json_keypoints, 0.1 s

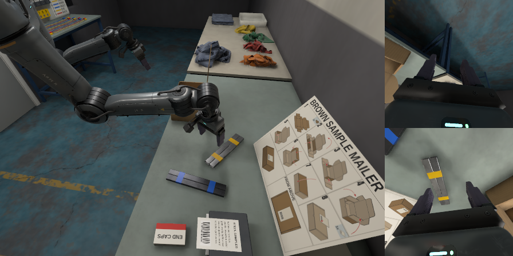R 508 -444 879, 20 6 -98, -27 96 0, 80. L 486 216 917, 38 0 -93, 0 100 0, 60. Base. Camera 190 -833 1394, 37 62 -69, 86 -51 0
{"right": {"points": [483.9, -451.0, 996.3, 521.1, -492.1, 878.8, 494.1, -396.0, 879.0]}, "left": {"points": [441.0, 215.6, 1028.5, 486.3, 255.4, 917.4, 486.1, 175.6, 917.4]}, "base": [0.0, 0.0, 0.000]}

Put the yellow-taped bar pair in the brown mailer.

{"right": {"points": [519.9, -466.6, 970.2, 557.4, -508.0, 852.9, 530.4, -411.9, 852.8]}, "left": {"points": [441.2, 215.8, 1028.7, 486.5, 255.6, 917.5, 486.2, 175.8, 917.5]}, "base": [0.2, 0.1, 0.000]}
